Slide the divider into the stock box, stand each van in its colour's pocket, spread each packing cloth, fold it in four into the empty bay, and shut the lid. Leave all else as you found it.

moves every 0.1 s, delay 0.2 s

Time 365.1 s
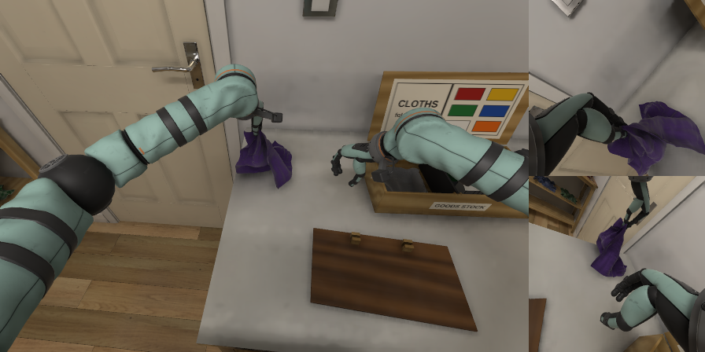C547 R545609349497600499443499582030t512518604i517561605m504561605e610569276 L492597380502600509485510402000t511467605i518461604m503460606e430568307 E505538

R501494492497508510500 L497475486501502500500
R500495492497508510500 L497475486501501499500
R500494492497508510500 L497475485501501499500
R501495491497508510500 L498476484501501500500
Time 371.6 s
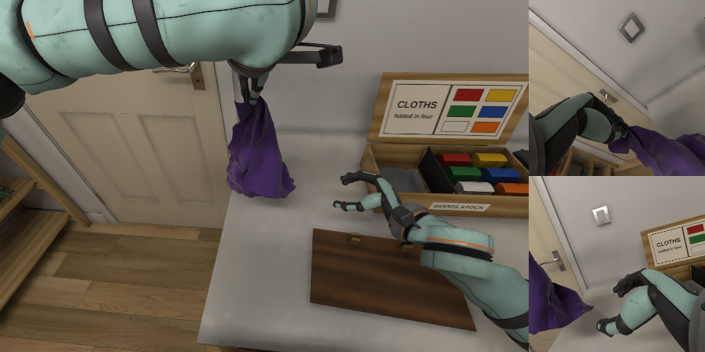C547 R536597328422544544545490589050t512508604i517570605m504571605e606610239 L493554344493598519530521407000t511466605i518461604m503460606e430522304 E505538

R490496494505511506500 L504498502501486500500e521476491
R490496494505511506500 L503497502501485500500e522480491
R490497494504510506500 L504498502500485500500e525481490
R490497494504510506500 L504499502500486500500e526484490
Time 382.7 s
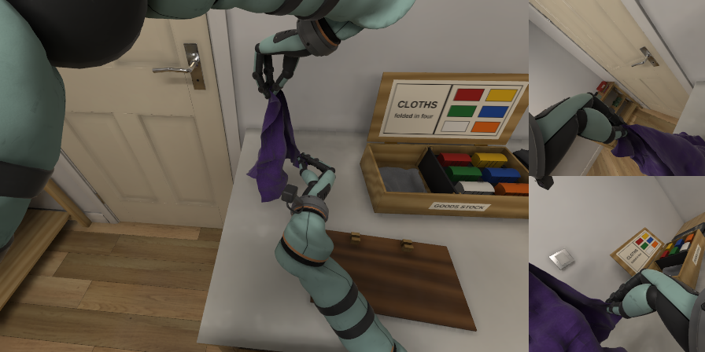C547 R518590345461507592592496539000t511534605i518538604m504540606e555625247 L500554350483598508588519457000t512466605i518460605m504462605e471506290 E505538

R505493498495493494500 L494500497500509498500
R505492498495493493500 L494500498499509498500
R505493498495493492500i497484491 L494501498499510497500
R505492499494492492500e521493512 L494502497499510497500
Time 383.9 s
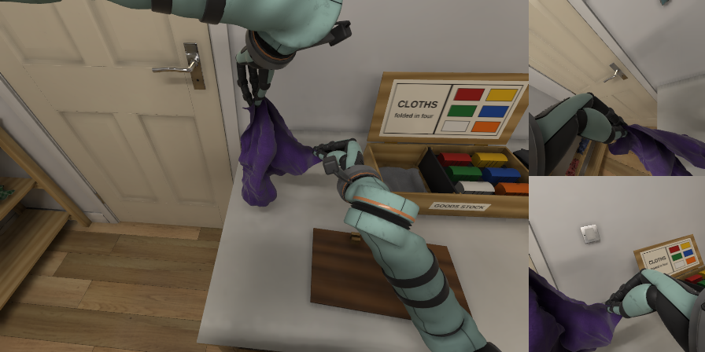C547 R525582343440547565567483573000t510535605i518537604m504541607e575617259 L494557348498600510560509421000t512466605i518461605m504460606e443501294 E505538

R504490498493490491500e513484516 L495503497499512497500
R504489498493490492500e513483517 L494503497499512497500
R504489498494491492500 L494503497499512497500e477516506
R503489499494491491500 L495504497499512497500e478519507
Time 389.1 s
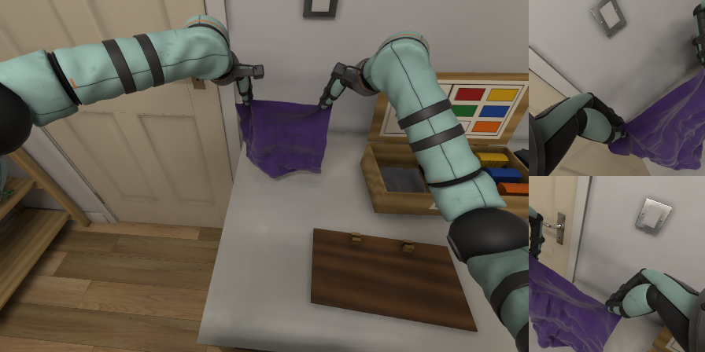C547 R532578378459590515508487599000t510535605i518537604m504541607e576580291 L488578382519598511491513401000t511466604i518461604m504459606e420538306 E505538

hold
hold
hold
hold
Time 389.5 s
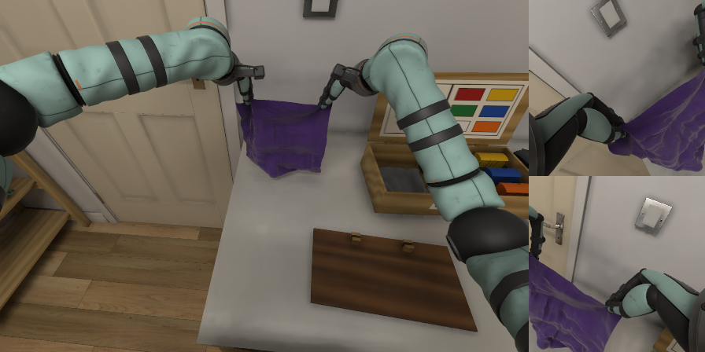C547 R532578379459590515508487599000t510535605i518537604m504541607e576580291 L488578383519597512491514401000t511466604i518461604m504459606e421538306 E505538

hold
L501498499
hold
hold
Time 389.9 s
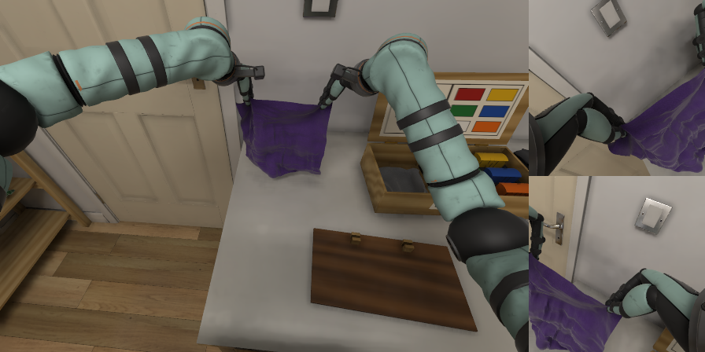C547 R532578379459590515508487599000t511535605i518537604m504541607e576580291 L488578383519597512491514401000t511466604i518461604m504459606e421538306 E505538

hold
hold
hold
hold
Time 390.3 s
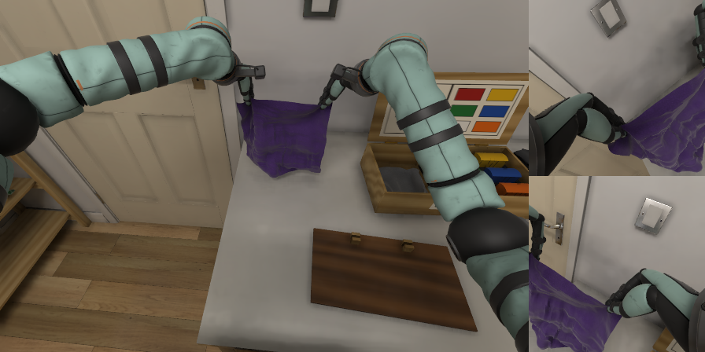C547 R532578379459590515508487599000t511535605i518537604m504541607e576580291 L488578384519597512491514401000t511466604i518461604m504459606e421538306 E505538

hold
hold
hold
hold
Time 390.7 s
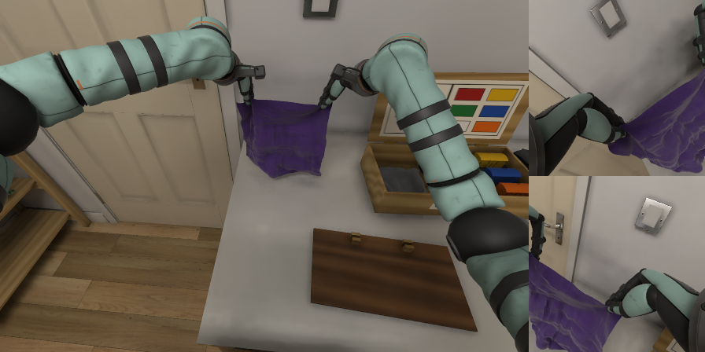C547 R532578379459590515508487599000t511535605i518537604m504540607e576580291 L488578384519597512491514401000t511466604i518461604m504459606e421538306 E505538

hold
hold
hold
hold
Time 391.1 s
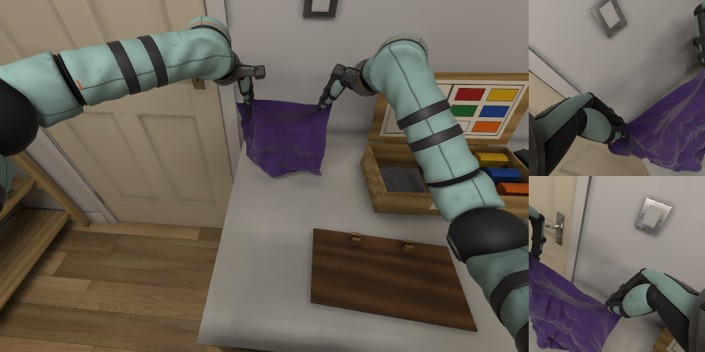C547 R532578379459590515508487599000t511535605i518537604m504540607e576580291 L488578383519597512491514401000t511466604i518461604m504459606e421538306 E505538

hold
hold
hold
hold
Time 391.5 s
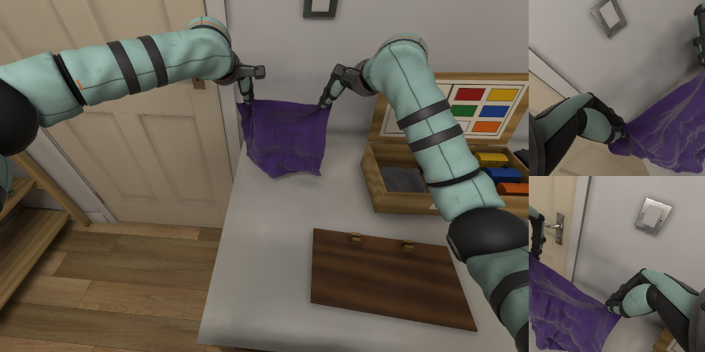C547 R532578379459590515508487599000t511536605i518538604m504540607e576580291 L488578384519597512491514401000t511466604i518461604m504459606e421538306 E505538

hold
hold
hold
hold
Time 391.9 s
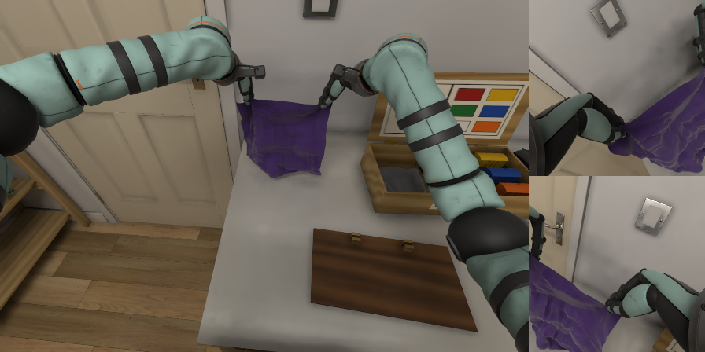C547 R532578379459590515508487599000t511536605i518538604m504540607e576580291 L488578384519597512491514401000t511466604i518461604m504459606e421538306 E505538

hold
hold
hold
hold
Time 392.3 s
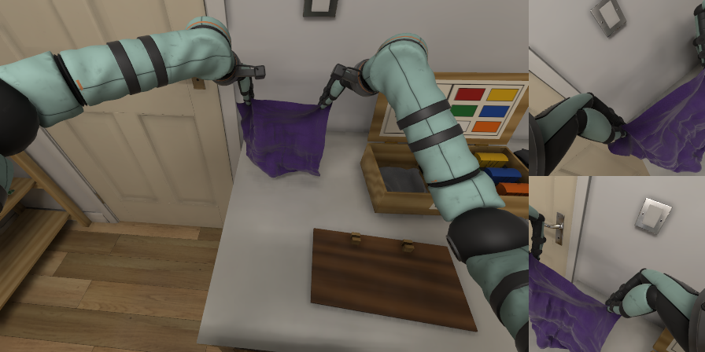C547 R532578379459590515508487599000t511536605i518538604m504540607e576580291 L488578383519597512491514401000t511466604i518461604m504459606e421538306 E505538

hold
hold
hold
hold
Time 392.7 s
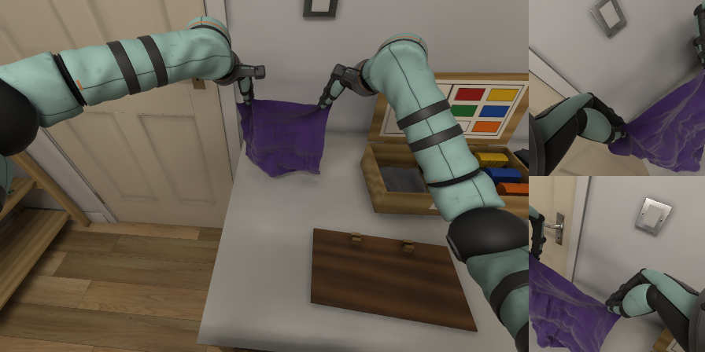C547 R532578379459590515508487599000t511536605i518538604m504540607e576580291 L488578384519597512491514401000t511466604i518461604m504459606e421538306 E505538

hold
hold
hold
hold
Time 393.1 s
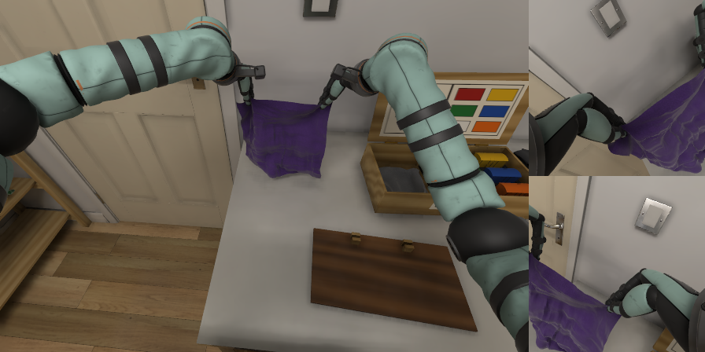C547 R532578379459590515508487599000t511536605i518538604m504539606e576580291 L488578384519597512491514401000t511466604i518461604m504459606e421538306 E505538

hold
hold
hold
hold
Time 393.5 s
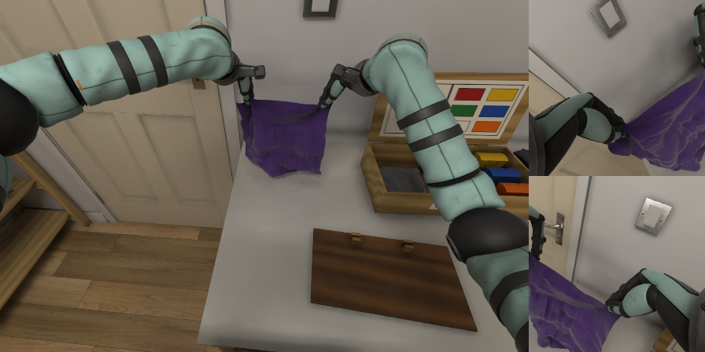C547 R532578379459590515508487599000t511536605i518538604m504540607e576580291 L488578384519597512491514401000t511466604i518461604m504459606e421538306 E505538

hold
hold
hold
hold
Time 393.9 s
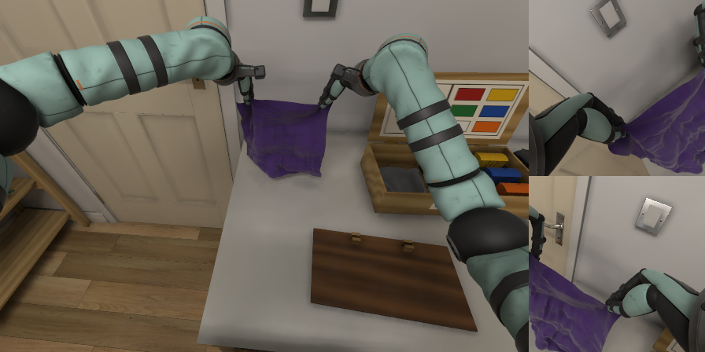C547 R532578379459590515508487599000t511536605i518538604m504540607e576580291 L488578384519597512491514401000t511466604i518461604m504459606e421538306 E505538

hold
hold
hold
hold
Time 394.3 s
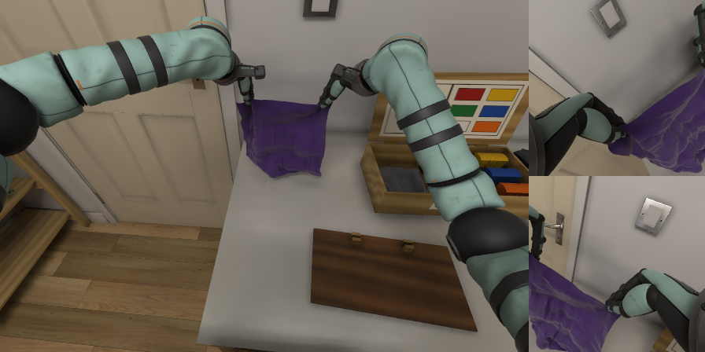C547 R532578379459590515508487599000t511536605i518538604m504540607e576580291 L488578383519597512491514401000t511466604i518461604m504459606e421538306 E505538

hold
hold
hold
hold
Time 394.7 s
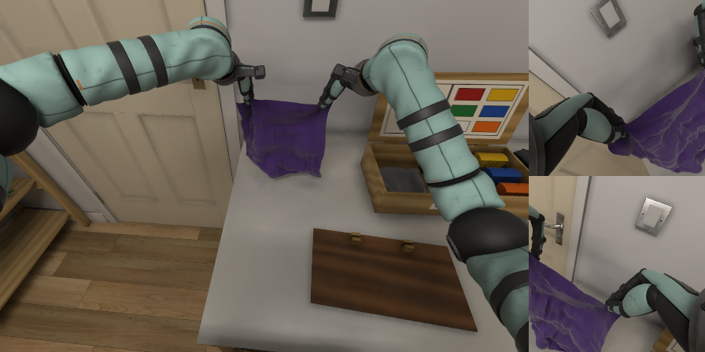C547 R532578379459590515508487599000t511536604i518538604m504540607e576580291 L488578384519597512491514401000t511466604i518461604m504459606e421538306 E505538

hold
hold
hold
hold
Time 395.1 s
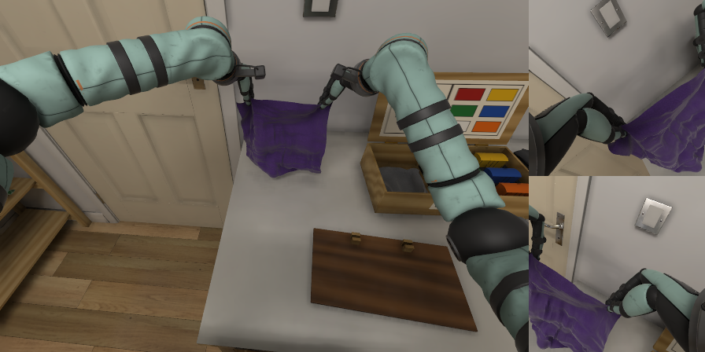C547 R532578379459590515508487599000t511536604i518538604m504539606e576580291 L488578384519597512491514401000t511466604i518461604m504459606e421538306 E505538

hold
hold
hold
hold
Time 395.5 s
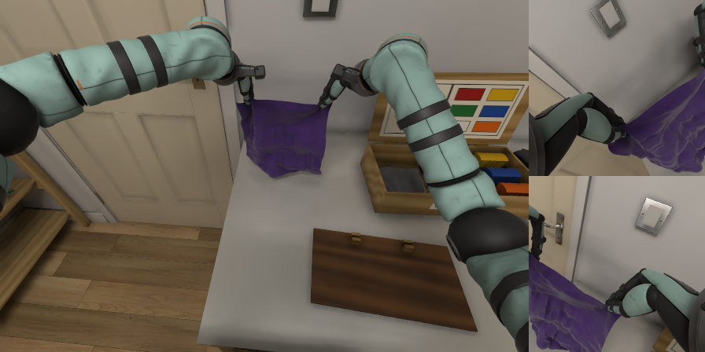C547 R532578379459590515508487599000t511536604i518538604m504540607e576580291 L488578384519597512491514401000t511466604i518461604m504459606e421538306 E505538

hold
hold
hold
hold
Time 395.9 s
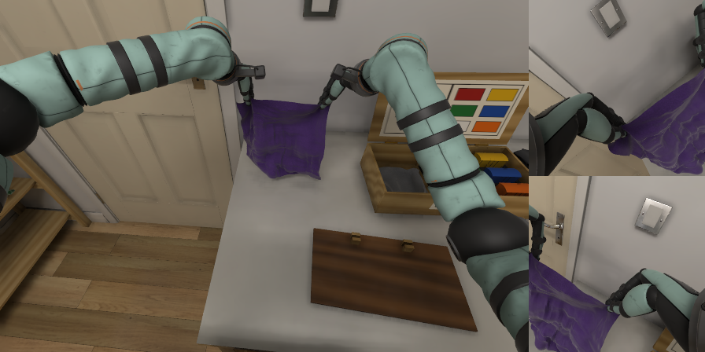C547 R532578379459590515508487599000t511536604i518538604m504540607e576580291 L488578384519597512491514401000t511466604i518461604m504459606e421538306 E505538

hold
hold
hold
hold
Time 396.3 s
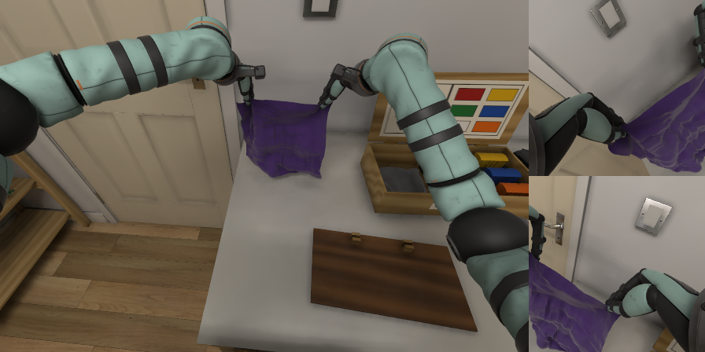C547 R532578379459590515508487599000t511536604i518538604m504540607e576580291 L488578383519597512491514401000t511466604i518461604m504459606e421538306 E505538

hold
hold
R501498498
hold
